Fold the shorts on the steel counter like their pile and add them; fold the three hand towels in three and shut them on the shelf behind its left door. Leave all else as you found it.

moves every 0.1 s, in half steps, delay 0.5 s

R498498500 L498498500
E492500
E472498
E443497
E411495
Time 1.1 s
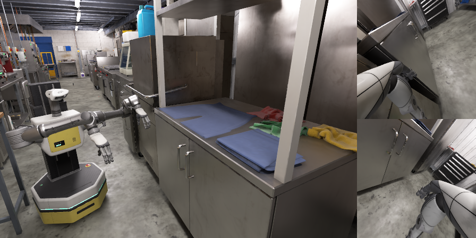C519 R389644511500600500573500431104t509490633i525612635m507613635r489613631e293600487 L419648649500600500427500569104t509510633i525388635m506387635r489387631e362641731

E382494
E360492
E347492
E344491
E350492
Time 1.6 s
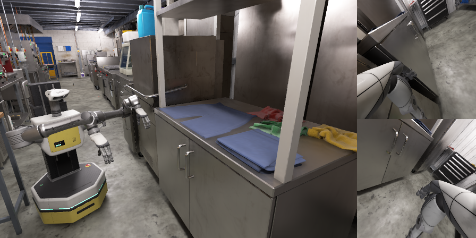C519 R389644511500600500573500431104t509490633i525612635m507613635r489613631e293600487 L419648649500600500427500569104t509510633i525388635m506387635r489387631e362641732

E366493
E391494
E423496
hold
hold
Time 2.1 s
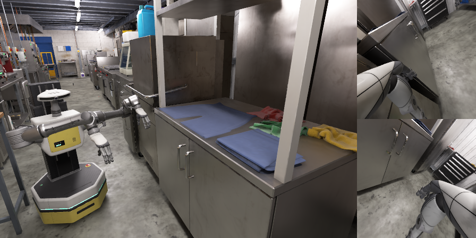C519 R389644511500600500573500431104t509490633i525612635m507613635r489613631e293600487 L419648649500600500427500569104t509510633i525388635m506387635r489387631e362641732

hold
hold
hold
hold
hold
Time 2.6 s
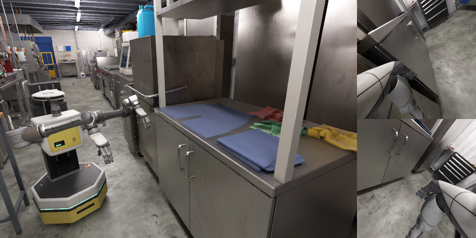C519 R389644511500600500573500431104t509490633i525612635m507613635r489613631e293600487 L419648649500600500427500569104t509510633i525388635m506387635r489387631e362641731

B501500500
B504498500
B510495500
B516492500
B523489500
B529486500
B534484500
B540481500
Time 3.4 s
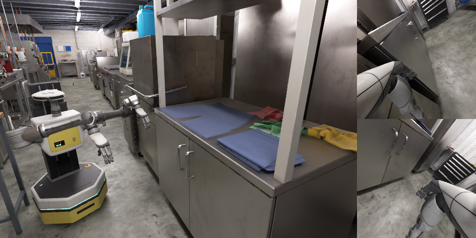C519 R389644510500600500573500431104t509490633i525612635m507613635r489613631e293600487 L419648648500600500427500569104t509510633i525388635m506387635r489387631e362641731

B544479500
B549476500
B553474500
B557473500
B561471500
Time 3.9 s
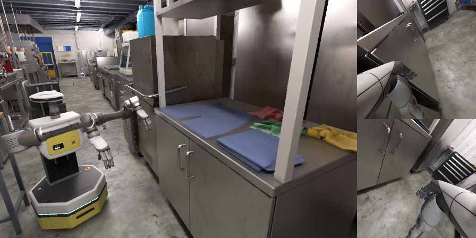C519 R394644496500600500573500431104t509490633i525612635m507613635r489613631e298600473 L424648634500600500427500569104t509510633i525388635m506387635r489387631e367641717

B563470500
B564469500
B565469500
B565469500
B566468500
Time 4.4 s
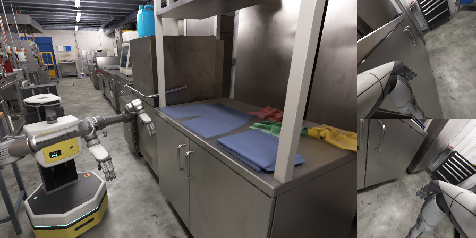C519 R405644468500600500573500431104t509490633i525612635m507613635r489613631e309600445 L435648606500600500427500569104t509510633i525388635m506387635r489387631e378641689

B565469500
B564470500
B562471500
B559471500
B556473500
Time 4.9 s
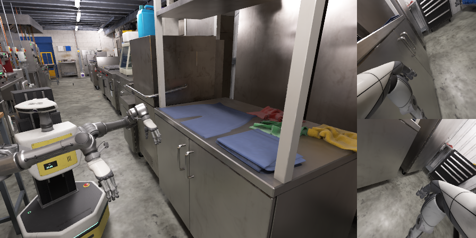C519 R419644432500600500573500431104t509490633i525612635m507613635r489613631e323600409 L449648570500600500427500569104t509510633i525388635m506387635r489387631e392641653

B552475500
B548477500
B543479500
B538482500
B533484500
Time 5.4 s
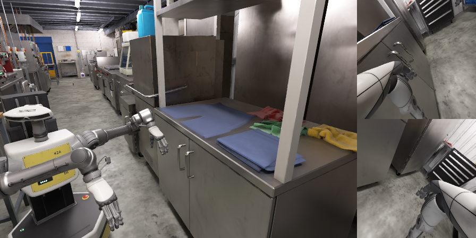C519 R432644397500600500573500431104t509490633i525612635m507613635r489613631e336600374 L463648535500600500427500569104t509510633i525388635m506387635r489387631e405641618

B528487500
B521490500
B515493500
B508496500
hold
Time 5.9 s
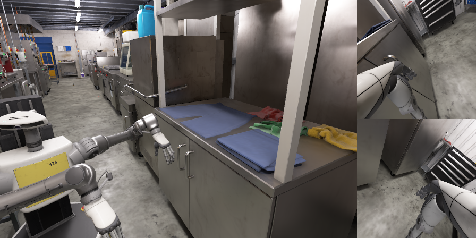C519 R442644371500600500573500431104t509490633i525612635m507613635r489613631e346600348 L472648509500600500427500569104t509510633i525388635m506387635r489387631e415642592

hold
hold
hold
hold
R498494500 L498494500
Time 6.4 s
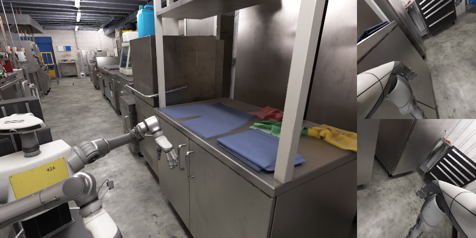C519 R446644360500600500573500431104t509490633i525612635m507613635r489613631e351600337 L477648498500600500427500569104t509510633i525388635m506387635r489387631e419642581

R498490502e502494500 L498490502e500492500
R498482502e502486500 L498484502e500484500
R498476500e502480500 L498476500e500476500
R498472500e502474500 L498470500e502470500
R498466500e502468500 L498464500e502466500
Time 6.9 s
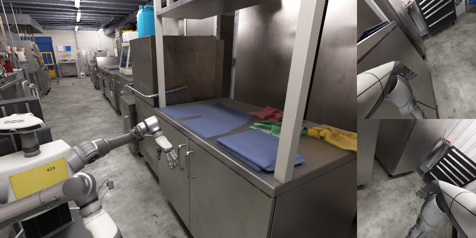C519 R446644360500600500573500431104t509490633i525612635m507613635r489613631e350600337 L477648498500600500427500569104t509510633i525388635m506387635r489387631e419641581

R498458500e502462500 L498460500e500460500
R498452500e502456502 L498452500e502454500
R498448500e502456502 L496446501e504454499
R498448500e502458502 L498448502e505454497
R498452502e502458502 L498452500e502456498
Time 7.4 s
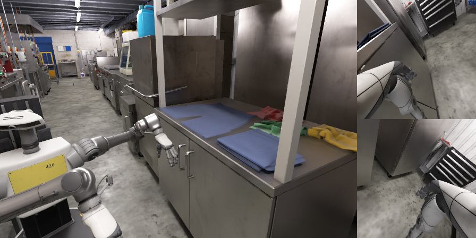C519 R446639360500600500573500431104t509490633i525612635m507613635r489613631e350595337 L477643498500600500427500569104t509510633i525388635m506387635r489387631e419637581

R496458501e502460500 L498456500e502458498
R496456499e502460500 L498454500e502456500
R498458500e502462500 L498458500e500456500
R498458500e504460501 L498458500e500458500
R498454500e504458503 L498454500e502454500
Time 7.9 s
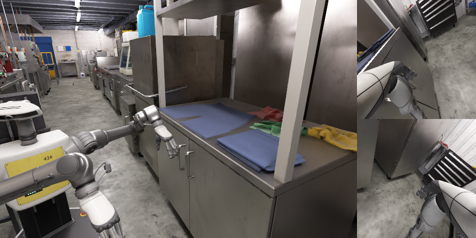C519 R446626360500600500573500431104t509490633i525612635m507613635r489613631e350584337 L477631499500600500427500569104t509510633i525388635m506387635r489387631e420625581

R498458500e502462502 L496458499e500458500
R496462501e502466500 L496462501e500464500
R498462502e504464501 L498460500e500462498
R498456500e504458501 L498456500e502456498
R498452500e502456502 L498452500e500452500
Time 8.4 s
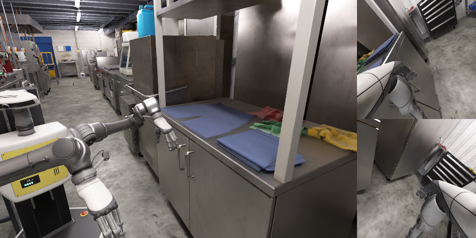C519 R446615361500600500573500431104t509490633i525612635m507613635r489613631e350572337 L477619498500600500427500569104t509510633i525388635m506387635r489387631e420614581

R496454499e502460502 L498454502e502456500
R496460499e502466500 L498460502e502464498
R498462500e504466501 L498462500e500462498
R498458502e504460503 L496456499e500456500
R498460502e504462503 L496458499e500458500
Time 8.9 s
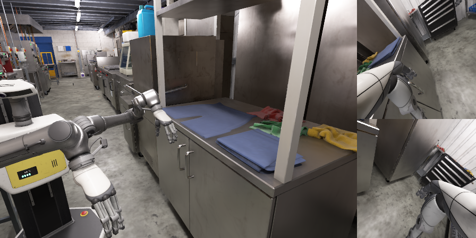C519 R446604361500600500573500431104t509490633i525612635m507613635r489613631e350561337 L477608498500600500427500569104t509510633i525388635m506387635r489387631e420603581

R498460500e504464501 L498460500e502460498
R498456500e504460501 L498456500e502456498
R496452499e502456502 L498452502e500452500
R496454499e502460502 L496454501e502458500
R496460499e504466501 L496460499e502462498
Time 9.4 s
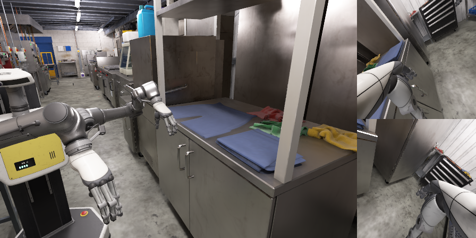C519 R446593361500600500573500431104t509490633i525612635m507613635r489613631e350550337 L477597498500600500427500569104t509510633i525388635m506387635r489387631e420592581

R498460502e504462501 L498460500e502458498
R498458502e504458503 L498456500e500456500
R498454500e504458503 L496454501e502456498
R496454499e504460503 L496454499e502456498
R496458499e504462501 L498458500e502458498
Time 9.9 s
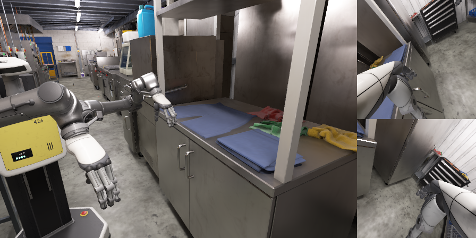C519 R446582360500600500573500431104t509490633i525612635m507613635r489613631e350539337 L477586499500600500427500569104t509510633i525388635m506387635r489387631e420581581

R498456500e504460501 L498456500e502456498
R498454502e504458503 L498454500e500454500
R496456501e504460503 L496456501e500456500
R496462499e502464500 L496460501e500460500
R496460499e504462501 L496458499e502458498
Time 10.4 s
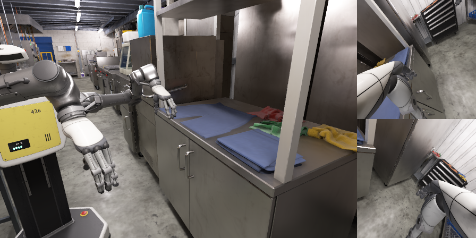C519 R446571360500600500573500431104t509490633i525612635m507613635r489613631e350528337 L477575498500600500427500569104t509510633i525388635m506387635r489387631e420569581

R498454500e504458503 L498454500e502454498
R498456500e504460503 L498456500e502456498
R496458501e504462503 L496458501e502458498
R496460501e504464501 L496460501e502460498
R496464499e504464501 L496464499e500460500
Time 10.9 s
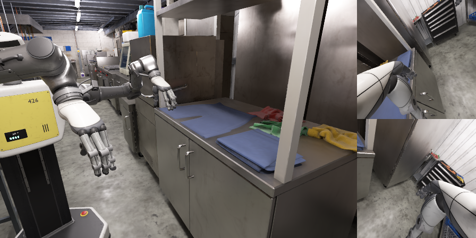C519 R446560361500600500573500431104t509490633i525612635m507613635r489613631e350517337 L477564499500600500427500569104t509510633i525388635m506387635r489387631e420558581

R498472500e504468501 L498470500e498464502
R498478500e504478501 L498478500e500474500
R496484499 L496484499e502486498
Le502492498
hold
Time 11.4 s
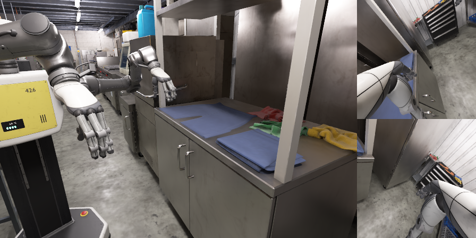C519 R446549361500600500573500431104t509490633i525612635m507613635r489613631e350506337 L477553499500600500427500569104t509510633i525388635m506387635r489387631e420547581

R498496502
L498496502
hold
hold
R496494499 L496492499
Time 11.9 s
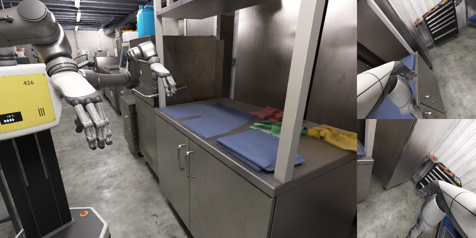C519 R446544360500600500573500431104t509490633i525612635m507613635r489613631e350500337 L477548498500600500427500569104t509510633i525388635m506387635r489387631e419542581

R496486499e504490503 L496484499e502484498
R496474499e504478501 L496474499e502472500
R496462501e504468501 L496464501e500462500
R496454501e504460503 L496454501e502456498
R496446499e503456505 L496446499e507452497
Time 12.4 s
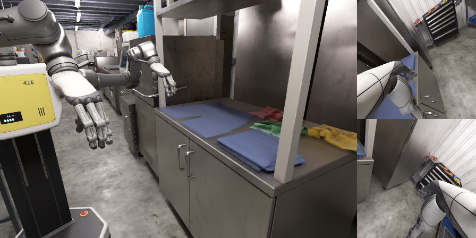C519 R447544361500600500573500431104t509490633i525612635m507613635r489613631e350500337 L477548499500600500427500569104t509510633i525388635m506387635r489387631e419542581

R498450500e503460505 L498450500e507456497
R498460500e504466503 L498460500e502462498
R496464501e504466501 L498462500e502462498
R496458501e504462501 L496456499e502458498
R496452499e504456503 L496452501e502452498
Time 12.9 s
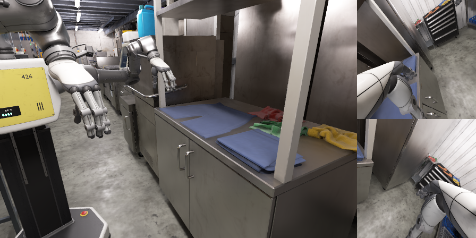C519 R446536361500600500573500431104t509490633i525612635m507613635r489613631e350493337 L477541499500600500427500569104t509510633i525388635m506387635r489387631e419534581

R496454499e504458503 L496454501e500454500
R496456499e504460503 L496456501e502456500
R496460499e504464503 L496458499e502458498
R496466499e504468501 L496464499e502462498
R496462501e504466501 L498462500e502462498
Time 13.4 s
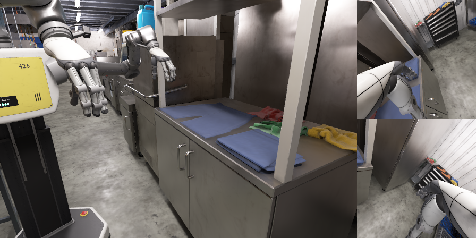C519 R447525361500600500573500431104t509490633i525612635m507613635r489613631e350482337 L477529498500600500427500569104t509510633i525388635m506387635r489387631e420524581

R498458502e504462503 L498458500e502458498
R496458501e504462503 L496458501e502458498
R496460499e504464503 L496460501e502460500
R496464499e504466503 L496464499e502462500
R496466499e504468501 L496464499e502464498
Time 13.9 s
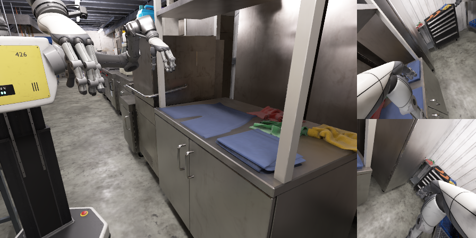C519 R446514360500600500573500431104t509490633i525612635m507613635r489613631e350471337 L477518498500600500427500569104t509510633i525388635m506387635r489387631e420513581

R496458499e504464501 L496458499e502460498
R498456502e505460503 L496456499e502456498
R496462501e505464503 L496462501e500458500
R496474501e504472501 L496472501e498466502
R496484499e504484501 L496484501e498480500
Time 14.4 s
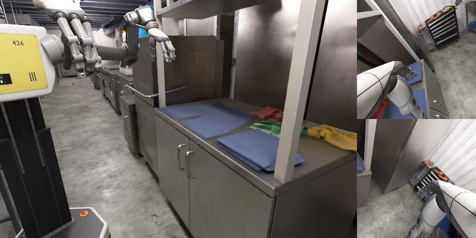C519 R446504360500600500573500431104t509490633i525612635m507613635r489613631e350460337 L477508498500600500427500569104t509510633i525388635m506387635r489387631e420502581

L496494499
hold
hold
hold
hold
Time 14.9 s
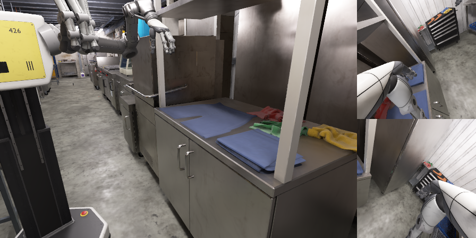C519 R446494361500600500573500431104t509490633i525612635m507613635r489613631e350451337 L477498498500600500427500569104t509510633i525388635m506387635r489387631e419492581

E506500
E523501
E549502
E580504
E609506
E633507
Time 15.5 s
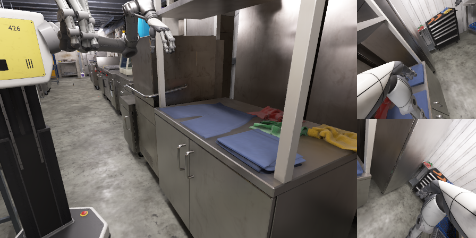C519 R447494361500600500573500431104t509490633i525612635m507613635r489613631e350450337 L477498498500600500427500569104t509510633i525388635m506387635r489387631e419492581

R496498500 E651508
E661508
E663509
E658508
E644508
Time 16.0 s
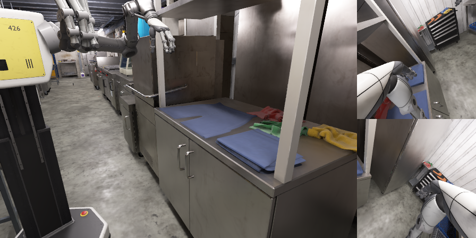C519 R447494360500600500573500431104t509490633i525612635m507613635r489613631e350450337 L477498498500600500427500569104t509510633i525388635m506387635r489387631e419492581

E623506
R496498500 E596505
E565503
hold
hold
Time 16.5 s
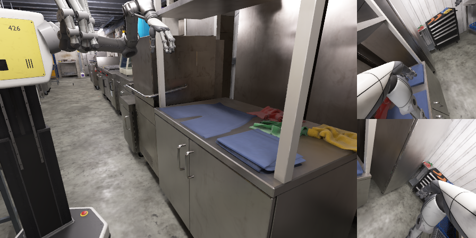C519 R447494360500600500573500431104t509490633i525612635m507613635r489613631e350450337 L477498498500600500427500569104t509510633i525388635m506387635r489387631e419492581

hold
hold
hold
hold
hold
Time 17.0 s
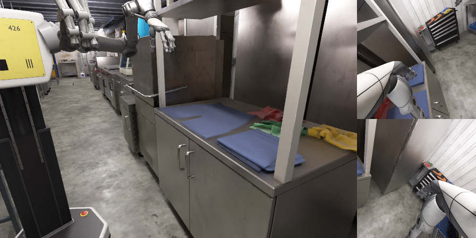C519 R447494361500600500573500431104t509490633i525612635m507613635r489613631e350450337 L477498498500600500427500569104t509510633i525388635m506387635r489387631e419492581

R464516494500496500500 L485514495
R433532486500490500500 L476530491
R418538482500488500500 L470534489
R418540482500488500500 L468534488
R421540485502488501500 L470534489
R427538487502490501500 L475534493e483504509
R447528490501492502500 L486522506501496498500e462446530
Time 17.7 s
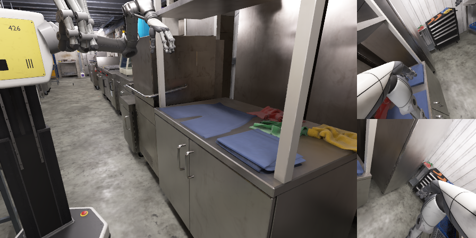C519 R444495360500600500573500432104t509490633i525612635m507613635r489613631e348450335 L476500498500600500427500569104t509510633i525388635m506387635r489387631e419492582

R464516494501494502500 L491510510e448380541
R474510496 L490508497500500500500e459344525
R475510494500498500500 L488510484499504502500e479366506
R477512493500496500500 L490508485e497432495
R477510493 L496504493e500484500
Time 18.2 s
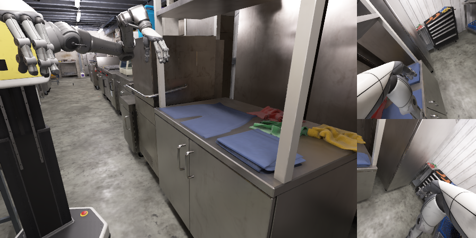C519 R424506356501600500580499440104t509490633i525612635m507613635r489613631e330456323 L469509495500600500427500569104t509510633i525388635m506387635r489387631e414497584

R478508496500498500500 L498500501498500499500
R484504499500498500500 L497500503
hold
hold
hold
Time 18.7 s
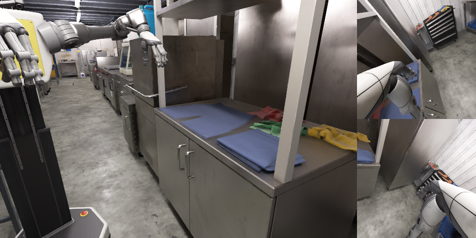C519 R417510354500600500583500444104t509490633i525612635m507613635r489613631e323458320 L467512494500600501427499569104t509510633i525388635m506387635r489387631e405468589

hold
hold
R496498501 L496496501
R493496502 L493494502
hold
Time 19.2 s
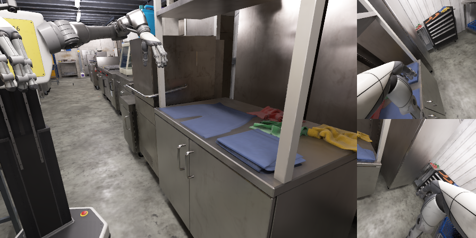C519 R414511354500600500583500445104t509490633i525612635m507613635r489613631e320459319 L467513494500600500427500569104t509510633i525388635m506387635r489387631e405468589

hold
R496500499
L498498499
hold
L501500504
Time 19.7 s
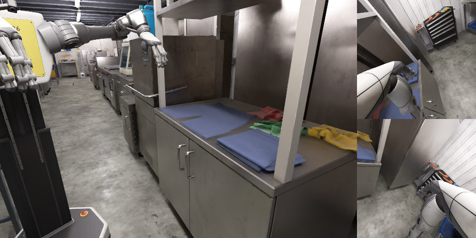C519 R414512354500600500583500445104t509490633i525612635m507613635r489613631e320459319 L467513494500600500427500569104t509510633i525388635m506387635r489387631e405468589

L504504514500496500500e499512502
L510512524501492498500e494528507
L516520532501488496500e491542508
L520532539501486496500e489558507
Re504504501 L521542542501484498500e488574505
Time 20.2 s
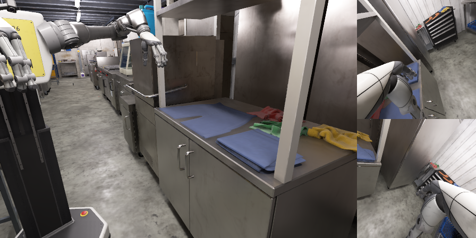C519 R414512354500600500583500445104t509490633i525612635m507613635r489613631e319459319 L467513494500600500427500569104t509510633i525388635m506387635r489387631e405468589

L520554539501482498500e489590501
L518568530500482500500e494604492
L516582515499484502500e499616483
L511592497499486504500e505626468
L506600473498490506500e512634452
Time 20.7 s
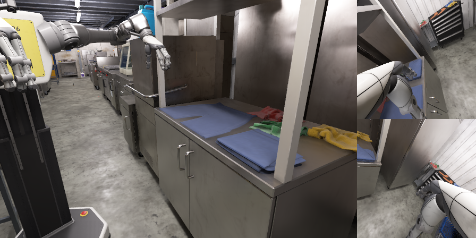C519 R414512354500600500583500445104t509490633i525612635m507613635r489613631e319459319 L471518501501600500422501562104t509510633i525388635m506387635r489387631e402478591

L500602444498494506500e521636435
L494598417498498506500e528632419
R496498499 L486590392498504506500e534626401
L479576368499508504500e539614389
L473560354499512502500e542600379
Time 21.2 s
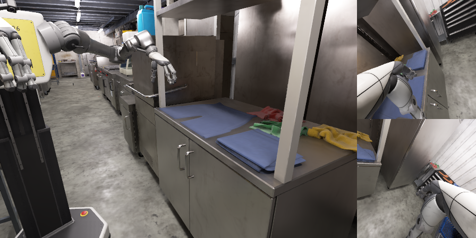C519 R414512354500600500583500445104t509490633i525612635m507613635r489613631e319459319 L477538507499600500413500550104t509510633i525388635m506387635r489387631e400507587

L466542348500516500500e542586375
L460524348501518498500e538568373
L455510355499518496500e534552379
L454498367500516494500e529540390
L455490386498516493500e525528401
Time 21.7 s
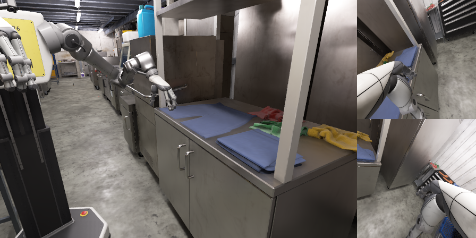C519 R414511354500600500583500445104t509490633i525612635m507613635r489613631e319459319 L475564483493600498413495550104t509510633i525388635m506387635r489387631e408541565

L461484407498514493500e520518418
L468486432500510494500e514510438
L478490456499506496500e509506457
L488494478499504498500
hold
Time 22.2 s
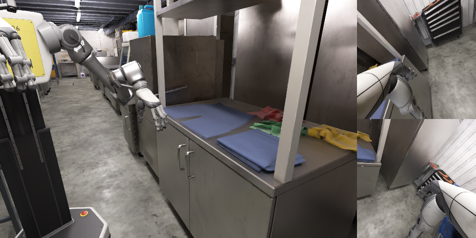C519 R414512354500600500583500445104t509490633i525612635m507613635r489613631e319459319 L465570443495600500422496562104t509510633i525388635m506387635r489387631e417558532

hold
hold
L498498501
hold
R498504506504502499500
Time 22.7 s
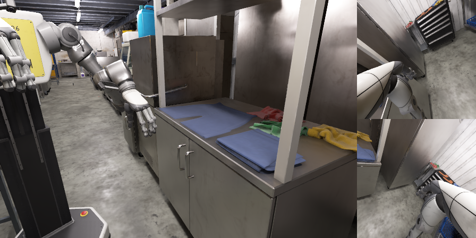C519 R414512353500600500583500445104t509490633i525612635m507613635r489613631e319459319 L459568426500600500427500568104t509510633i525388635m506387635r489387631e421561518

R500514513513504500500
R502528521523508499500
R502540530535514496500e496540493
R501548540545518497500e494550492
R502554549555524498500e492564491
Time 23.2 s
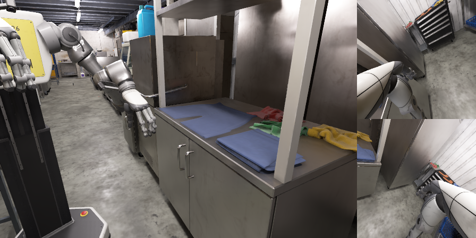C519 R414512354500600500583500445104t509490633i525612635m507613635r489613631e319459319 L459568426500600500427500569104t509510633i525388635m506387635r489387631e421561518

R506558556566532497500e492574493 Le504502495
R509554561576540498500e487582496
R512538572592548500500e480598498
R516496592613554498500e474602503
R518434599632558498500e467596505
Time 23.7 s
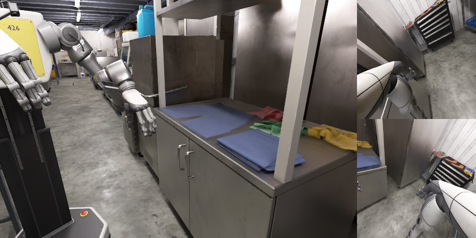C519 R415521363504595530576517438104t509490633i525612635m507613635r489613631e319467318 L459568426500600500427500569104t509510633i525388635m506387635r489387631e420561518

R519370585644558501500e466588509
R515330548653554506500e467584513
R510318501661550514500e464582514
R504332445667548522500e461584518
R499364398671544528500e460588523
